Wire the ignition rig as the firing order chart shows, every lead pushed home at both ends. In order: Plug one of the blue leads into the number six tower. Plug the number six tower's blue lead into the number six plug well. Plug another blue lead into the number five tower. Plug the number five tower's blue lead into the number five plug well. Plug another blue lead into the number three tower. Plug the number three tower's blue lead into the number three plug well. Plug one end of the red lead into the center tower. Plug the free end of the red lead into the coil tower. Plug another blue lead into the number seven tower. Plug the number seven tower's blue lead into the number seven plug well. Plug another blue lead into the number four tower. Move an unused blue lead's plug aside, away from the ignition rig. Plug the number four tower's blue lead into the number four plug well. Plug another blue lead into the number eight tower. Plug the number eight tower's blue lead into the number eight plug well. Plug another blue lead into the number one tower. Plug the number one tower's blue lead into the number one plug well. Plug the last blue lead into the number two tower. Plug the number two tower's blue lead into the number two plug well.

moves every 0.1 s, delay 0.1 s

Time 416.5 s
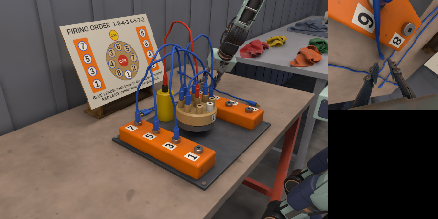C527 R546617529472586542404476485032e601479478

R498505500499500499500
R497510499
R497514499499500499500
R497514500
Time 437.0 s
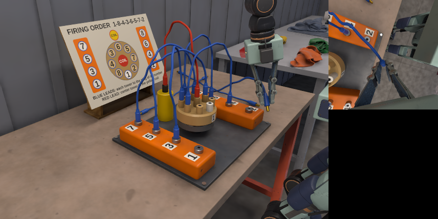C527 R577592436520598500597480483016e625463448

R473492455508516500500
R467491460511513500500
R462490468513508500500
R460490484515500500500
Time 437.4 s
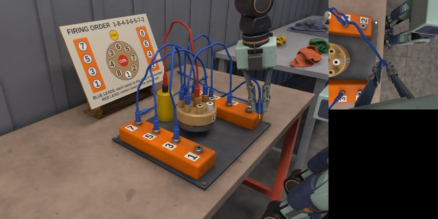C527 R563588418521597511591484463016e614468438

R463491500515493500500
R468492512514488500500
R472493519512486501500
R474495521512485501500
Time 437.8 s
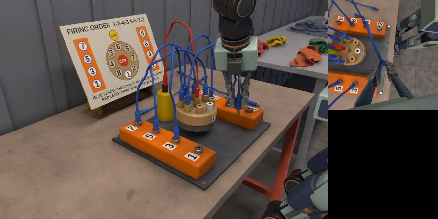C527 R549584422518592534596491474016e605475431

R475496522512485501500
R475497522512484502500
R474498522511484503500
R475502522511485503500
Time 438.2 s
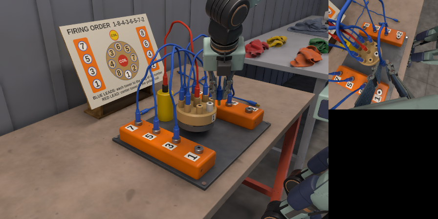C527 R538583431505585552600496496016e602478427

R476506522510487503500
R480510517507491502500
R487511511504494501500
R494508506502497501500
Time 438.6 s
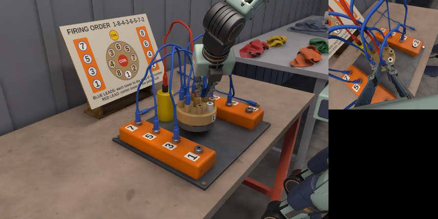C527 R530586438496580560600499509016e599480425

hold
hold
hold
hold
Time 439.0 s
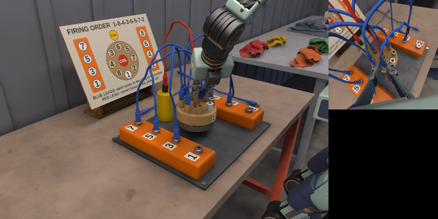C527 R529587439494579561599500511016e598481425

R500502500
R501505500500499501500
R501506500
R500505500
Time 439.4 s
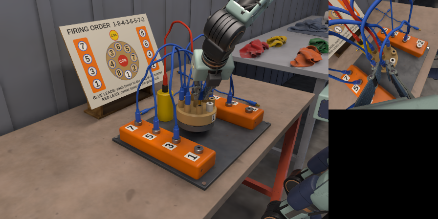C527 R529589439493579561599501511016e598481424

R500506500
R500506500
hold
hold
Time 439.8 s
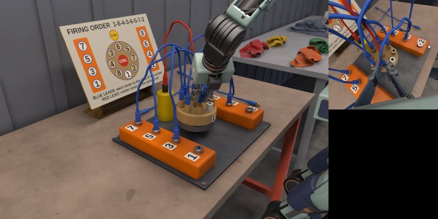C527 R529591439493579561599501511016e598482424

hold
R500506500
R500511500499500500500
R500514501498500499500
R501514501
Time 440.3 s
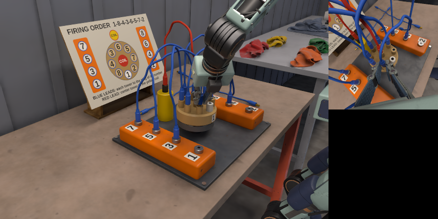C527 R529593439493579561599501511016e597483424

R501517501497500499500
R501517501
R501517501
hold
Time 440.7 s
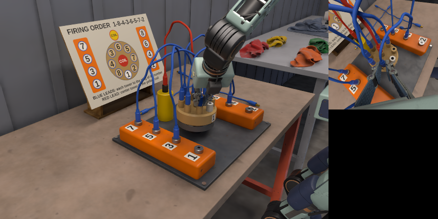C527 R529594439492579561599501511016e596483423

R501512501
R500507501498500499500
R500502500499500499500
R500498500500500499500
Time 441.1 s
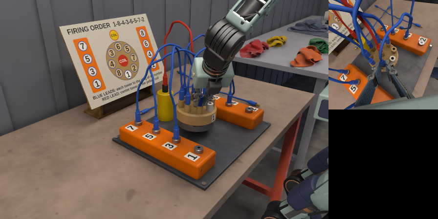C527 R529594439492579561599501511016e597483423

R500497500
R500496500
hold
hold
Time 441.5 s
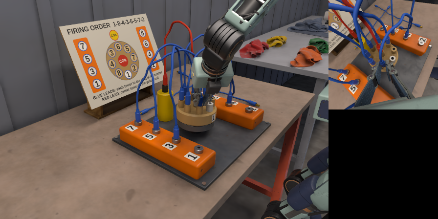C527 R529594439493580560599500511016e597483424

R500497500501500500510
hold
hold
hold
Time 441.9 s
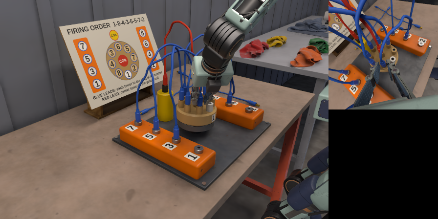C527 R529593439493579561599500511026e597483424

R501496495499500500500
R502487487498498500500
R503475482495494499500
R502463482491491498500
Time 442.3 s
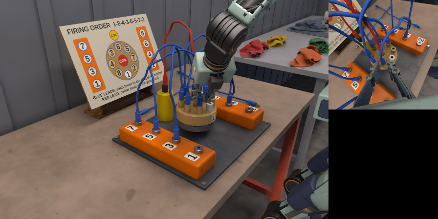C527 R529589435492580559599500514026e598482424

R500455486489488497506
R499455489488487497500
R497458493487486496500
R496459495487486495500
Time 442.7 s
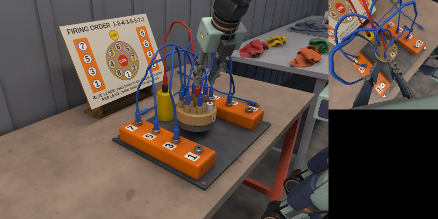C527 R529570429485589543595500532032e610471433

R495459496488486494500
R495460497488486493500
R495461499489486493500
R495462500489486493500
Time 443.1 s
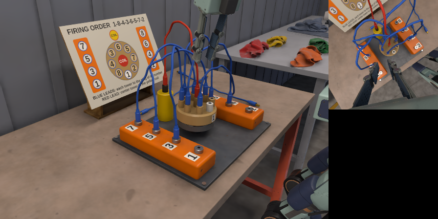C527 R527550428488597520584500554032e617466443

R497464502490485493500
R498467505491485493500
R501469508493484493500
R503473510494483493500
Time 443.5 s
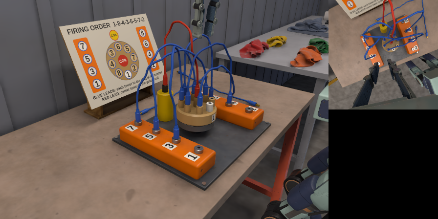C527 R527535430495600505570500572032e615466447

R505476513494482494500
R507479517495483495500
R509481520496482495500
R511485522497481496500
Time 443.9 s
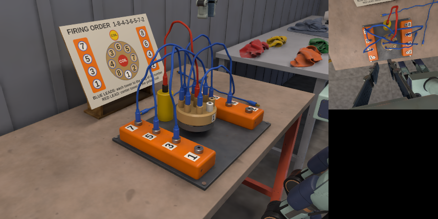C527 R530525437502600497548501588032e614467451

R513488525498481497500
R516490527498481498500
R517493528498481499500
R519497531498481500500
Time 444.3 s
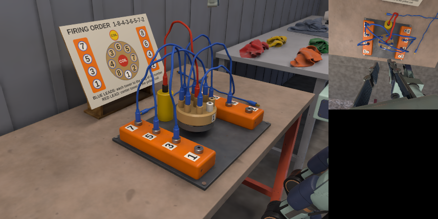C527 R536520448506600495521504598032e618465455

R520499533498481501500
R521501534499481502500
R522503536498481502500
R523505537498481503500
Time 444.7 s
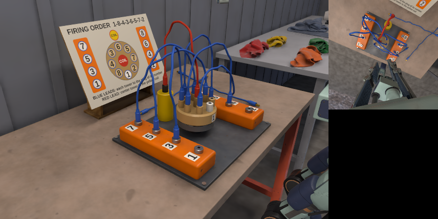C527 R545521463505600494493507599032e628462458

R523507538498481503500
R523509537497481503500
R522511536497482502500
R522512536498481502500
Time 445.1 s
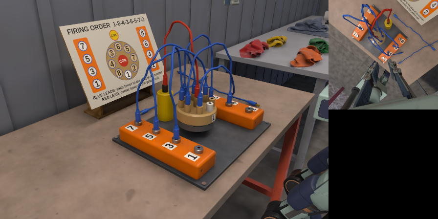C527 R554525480502599490465510593032e636460458

R520513534498481502500
R519515534498481501500
R518518532499480500500
R516521530499480499500
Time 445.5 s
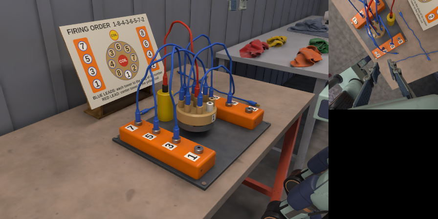C527 R562530493503599488443512581032e637460460

R515523528500481499500
R513525526501481499500
R511527522502481499500
R509531520503481498500
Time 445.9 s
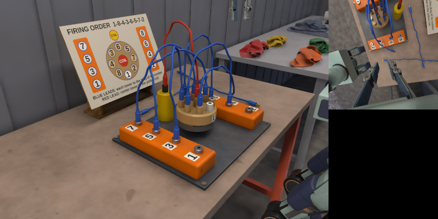C527 R568542506508599490420512559032e635461464

R506534517504481498500
R504537514506481499500
R502539510507482499500
R499542506508483499500
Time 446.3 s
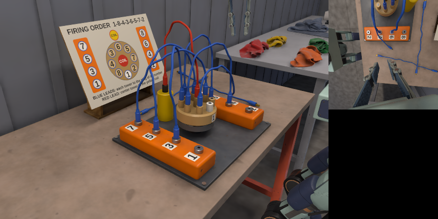C527 R570558512512599501407511535032e632462467

R496545503509483500500
R495547499510483501500
R494548497511484502500
R493549498511484503500
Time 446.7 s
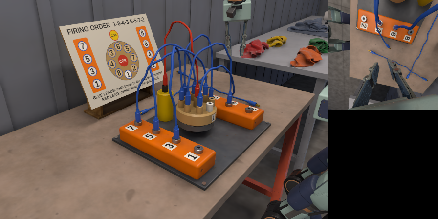C527 R568579513509598518401507512032e628463467

R494550499510484503500
R494552499510484503500
R494551498510485504500
R494550498508486504500e463515492
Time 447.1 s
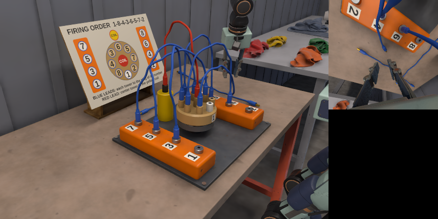C527 R566599512501595531400504491032e621466468

R495542499506490504500e463516488
R496530500504494502500e470514489
R498516501502497501500e482509492
R499506501
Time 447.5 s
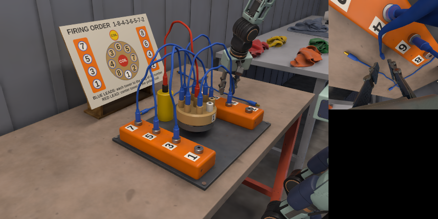C527 R564615512492592538403501477032e604473464

hold
hold
hold
R500506501499501501500
R500512501498501501500
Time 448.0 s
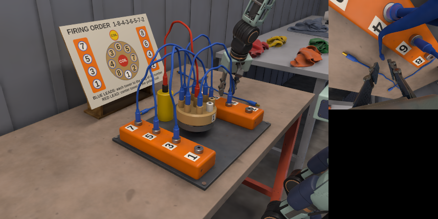C527 R564616512492592538403501477032e604474464

R499515501
R499515500499501500500
R500513500
R501510500
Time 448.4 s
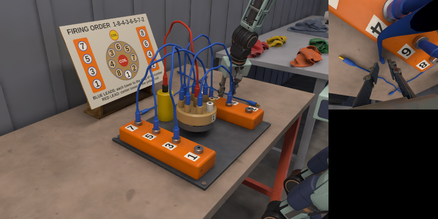C527 R563622512492593536402500479032e597478464

R500506500
hold
hold
R501500500500500501468
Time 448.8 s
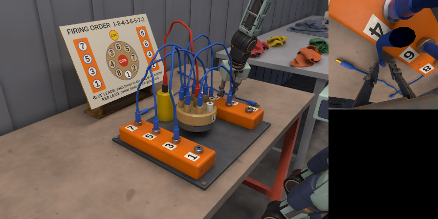C527 R563625512492593536402499479032e595480463

hold
R500500500500500500500
hold
hold
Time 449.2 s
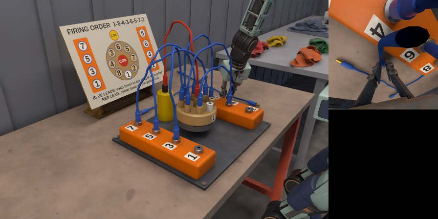C527 R564625512491593536402499479016e595480462

hold
hold
hold
R504489499
R508476497499501499500
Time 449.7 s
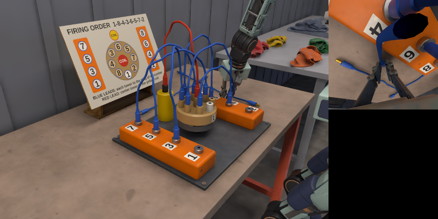C527 R564624512491593536402499479016e595480462

R513463495498503498500
R517455492498504497500
R518451488497506496500
R518451486495508495500
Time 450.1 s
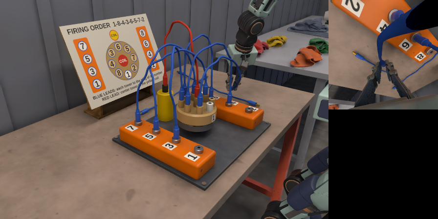C527 R571604509496594534401502485016e619466466

R517451484494509495500
R515451482493509495500
R510450483492509495500
R504448486490507495500
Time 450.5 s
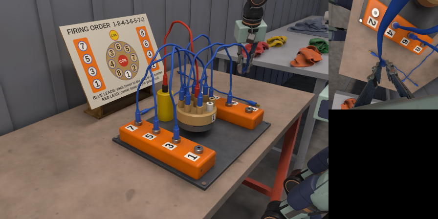C527 R577583502506597525400507497016e636460459

R493448492487503497500
R482451498486500499500
R470459506485498501500
R460467513484496503500
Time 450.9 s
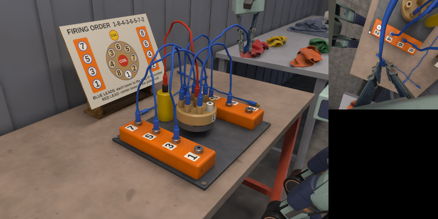C527 R572564500509599509400509497016e639460458

R454480518484495504500
R450491522484496504500
R449502523485497503500
R451511523486498503500e454532541
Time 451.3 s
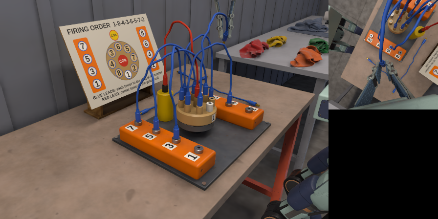C527 R550556509505598483401503489016e620468476

R454522520485498503500
R459532516484499502500
R469542510484499500500
R478550504483499499500
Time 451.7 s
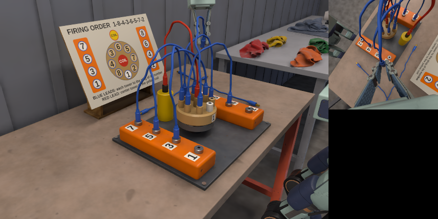C527 R533568515505592461401500486016e601488495

R486553497484499499500
R492554492486500498500
R496551488490500498500
R498546486493500499500
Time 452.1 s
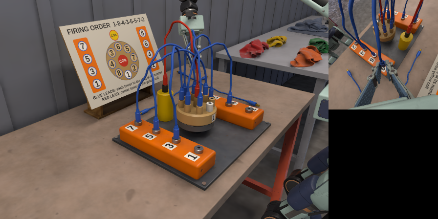C527 R529588513508582444401500485016e594505504

R499534488496500500500
R500522490
R500510495500500500500
hold
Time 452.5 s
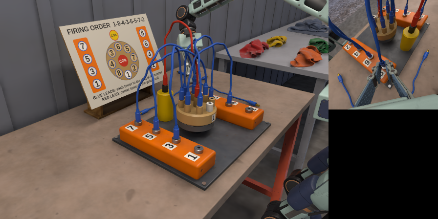C527 R529602508509579439401500485016e591513507

hold
hold
R501502500
R501505500
R500506500
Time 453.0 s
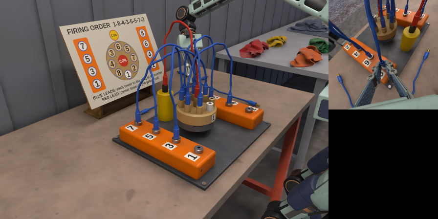C527 R529602508509579439401500485016e590513507

R500506500
R500506500
R500505500
R500503500
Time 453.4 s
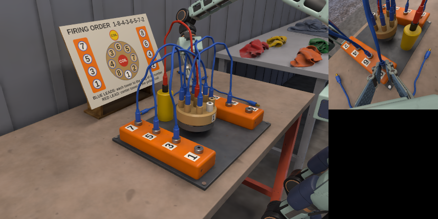C527 R529605508509579439401500485016e590515507

R500502500
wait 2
R500506500
R501511500
R501514500501500500500
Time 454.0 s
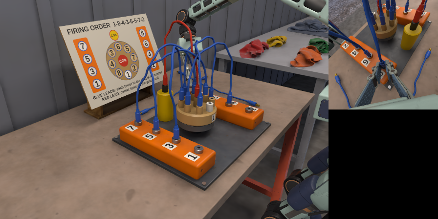C527 R529606508509579439401499485016e590516508

R501514499502500500500
R501517499503500500500
R502518499e497500496
R502517499
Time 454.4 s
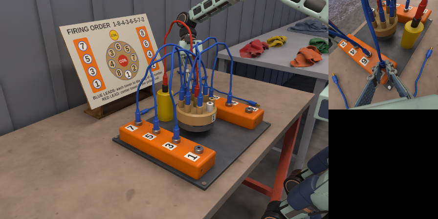C527 R529608508508579440401498485016e589516507

hold
R501512499
R501507499501500499500
R500502500500500499500
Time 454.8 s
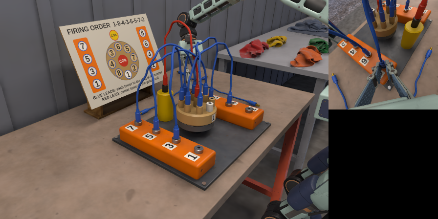C527 R529608508508579440401498485016e589515507

R500498500499500499500
R500497500
hold
hold
